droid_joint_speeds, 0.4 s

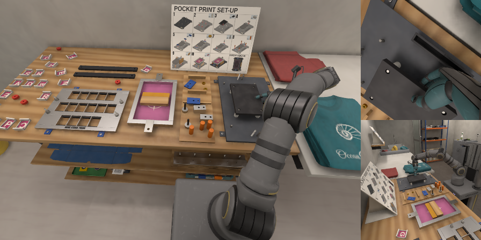R joints 15 43 -36 73 54 97 48, 493 -147 55, 19 95 -25, -5 -24 -97, 12, tips 14 32 104, 19 57 105, 4 57 104. Torso joints 418. Base. Head 3 54. Camera 13 162 542, 58 3 -81, 5 -100 0

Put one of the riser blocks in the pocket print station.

[-0.15, -0.09, -0.14, -0.02, -0.28, -0.16, 0.08, 0.73, -0.002, -0.018, 0.000, 0.000, 0.008, 0.000, 0.000, 0.000, 0.001, 0.000, 0.000, 0.000, 0.000, 0.00, 0.00]
